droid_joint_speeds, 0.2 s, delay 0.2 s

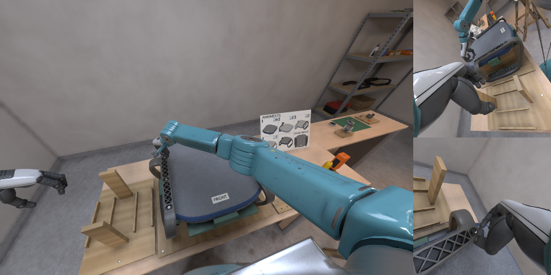R joints 68 -1 -75 48 49 -50 23, 597 44 273, 0 0 -100, 87 50 0, 0, tips 18 35 106, 19 55 108, 6 44 67. L joints 70 77 -72 94 116 -65 -58, 424 371 386, 0 0 -100, -39 92 0, 50, tips 15 -14 124, 21 -79 125, 4 -79 125. Torso joints 494. Base. Head -17 41. Camera 102 -25 787, 72 -22 -66, -30 -95 0

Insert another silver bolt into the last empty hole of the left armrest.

[-0.05, 0.04, 0.08, -0.03, 0.12, 0.10, -0.11, 1.00, 0.000, 0.000, 0.000, 0.000, 0.000, 0.000, 0.000, 0.000, 0.000, 0.00, 0.00, 0.00, 0.00, 0.00, 0.00, 0.00, 0.48, 0.000, 0.000, 0.000, 0.000, 0.000, 0.000, 0.000, 0.000, 0.000, 0.000, 0.000, 0.000, 0.00, 0.00, 0.00]
